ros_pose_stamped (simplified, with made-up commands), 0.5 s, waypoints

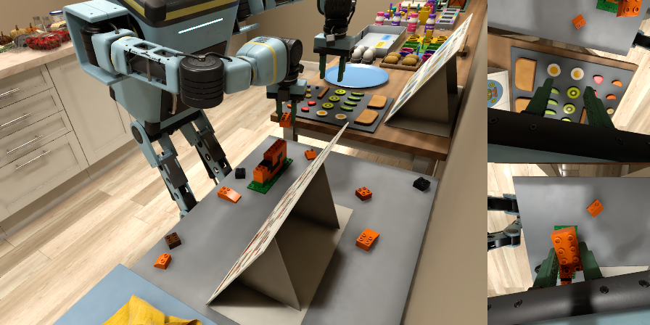R 387 97 155, 1 0 -100, 92 38 0, 31. L 440 263 247, -1 -1 -100, -99 -13 1, 48. Base. Camera 927 -651 652, -58 58 -58, 74 66 -8
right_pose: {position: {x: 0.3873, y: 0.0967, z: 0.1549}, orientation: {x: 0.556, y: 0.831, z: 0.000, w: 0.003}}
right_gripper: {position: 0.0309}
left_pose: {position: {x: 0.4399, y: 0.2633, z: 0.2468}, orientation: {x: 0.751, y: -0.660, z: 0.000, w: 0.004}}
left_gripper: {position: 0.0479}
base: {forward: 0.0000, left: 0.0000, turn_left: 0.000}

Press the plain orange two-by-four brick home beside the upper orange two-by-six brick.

right_pose: {position: {x: 0.3885, y: 0.0936, z: 0.1547}, orientation: {x: 0.556, y: 0.831, z: 0.002, w: 0.001}}
right_gripper: {position: 0.0002}
left_pose: {position: {x: 0.4409, y: 0.2599, z: 0.2472}, orientation: {x: 0.751, y: -0.660, z: -0.002, w: 0.004}}
base: {forward: 0.0043, left: -0.0537, turn_left: -0.206}
